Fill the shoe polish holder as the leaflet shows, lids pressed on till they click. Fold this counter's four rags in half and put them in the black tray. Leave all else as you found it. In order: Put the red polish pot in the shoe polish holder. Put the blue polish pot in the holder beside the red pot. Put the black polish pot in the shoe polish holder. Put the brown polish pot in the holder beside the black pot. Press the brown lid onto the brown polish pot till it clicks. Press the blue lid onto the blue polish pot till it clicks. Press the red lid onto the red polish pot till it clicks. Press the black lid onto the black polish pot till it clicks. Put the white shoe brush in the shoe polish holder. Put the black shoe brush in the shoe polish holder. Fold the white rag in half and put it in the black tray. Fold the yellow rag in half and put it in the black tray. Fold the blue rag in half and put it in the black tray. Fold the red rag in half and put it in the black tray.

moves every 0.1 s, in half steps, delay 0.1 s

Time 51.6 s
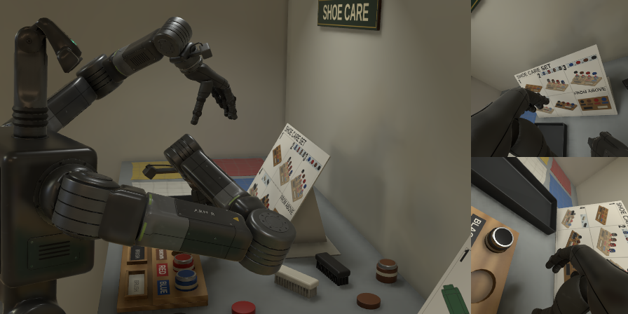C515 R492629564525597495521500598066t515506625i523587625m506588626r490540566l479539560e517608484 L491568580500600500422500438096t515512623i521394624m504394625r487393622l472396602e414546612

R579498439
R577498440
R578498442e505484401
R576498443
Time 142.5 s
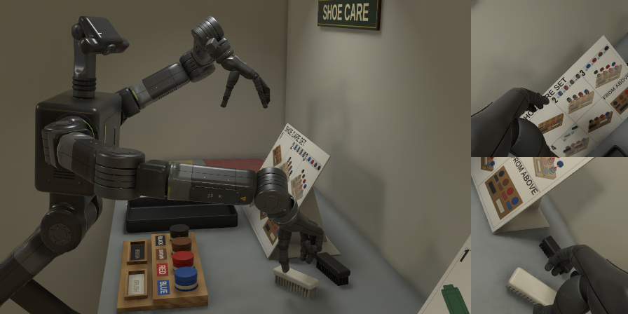C515 R538640528500600500572500569054t515513624i524581625m506581626r490540567l479539560e445582510 L511568633500600500400500503096t515512623i521394624m504394625r487393622l472396602e472547707

R497522504
R497526504
R499524503
R498520501
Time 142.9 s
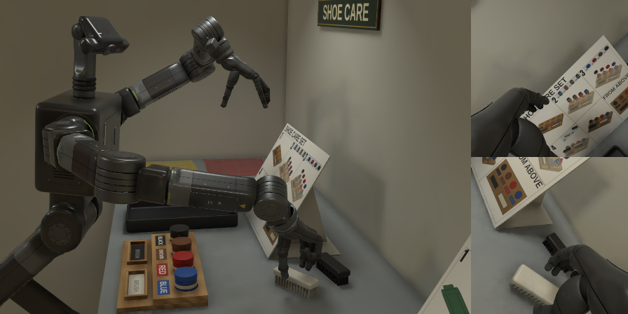C515 R537644528500600500572500569054t515513624i524581625m506581626r490540567l479539560e446584511 L511568633500600500400500503096t515512623i521394624m504394625r487393622l472396602e472547707

R499512503
R497504504
hold
hold
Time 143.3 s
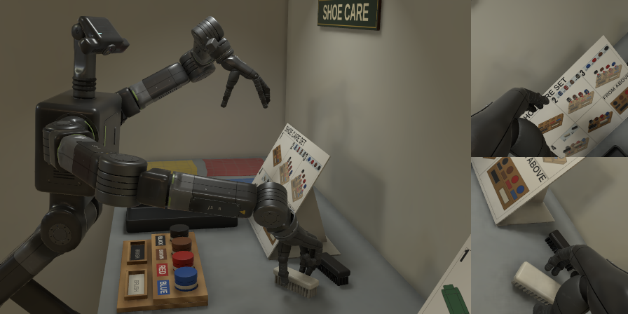C515 R538647528500600500572500569054t515513624i524581625m506581626r490540567l479539560e446586511 L511568633500600500400500503096t515512623i521394624m504394625r487393622l472396602e472547707

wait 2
Rt500503500i500497500m500497500
Rt500505500i500495500m500495500
Rt500505500i500495500m500495500
Rt500504500i500495500m500495500
Rt500504500i500495500m500495500
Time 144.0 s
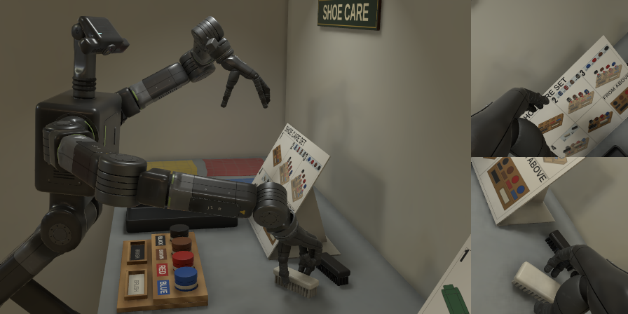C515 R537647528500600500572500569045t515517624i524577625m506577626r490540567l479539560e446586511 L511568633500600500400500503096t515512623i521394624m504394625r487393622l472396602e472547707

Rt500504500i500495500m500495500
Rt500504500i500495500m500495500
Rt500504500i500495500m500495500
Rt500504500i500495500m500494500
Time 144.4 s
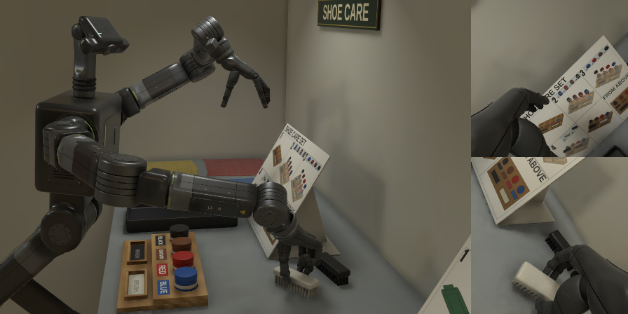C515 R537647528500600500572500569035t515521624i524571625m506571626r490540567l479539560e446586511 L511568633500600500400500503096t515512623i521394624m504394625r487393622l472396602e472547707

Rt500501500i500495500m500494500
Rt500508498i500497499m500497498r500500499l500500499
Rt501522494i499492497m500492496r500500497l500500498
Rt503535487i498486495m499486493l501500497
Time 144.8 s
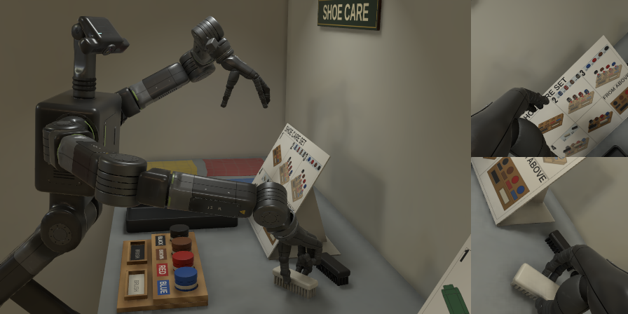C515 R537647528500600500572500569031t515521625i524567626m506567626r490540566l479539560e446586511 L511568633500600500400500503096t515512623i521394624m504394625r487393622l472396602e472547707

Rt504536486i498484495m499483493r500500497
Ri498482495m499482493r500500497l501501497
Rr500500497
Rr500500497l500500498
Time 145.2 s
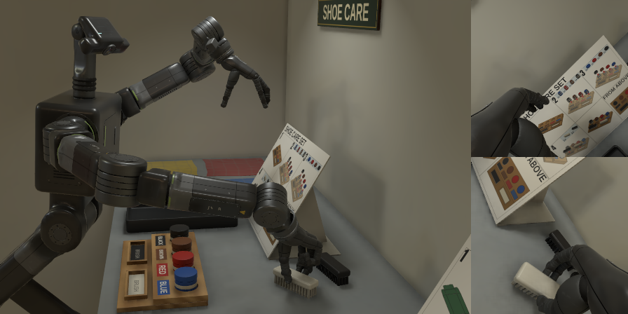C515 R537647528500600500572500569028t515525624i524568625m506568625r490540563l479539556e446586511 L511568633500600500400500503096t515512623i521394624m504394625r487393622l472396602e472547707

Ri497482494r500500497l500500498
hold
Rr500501497l500501498
R496490502
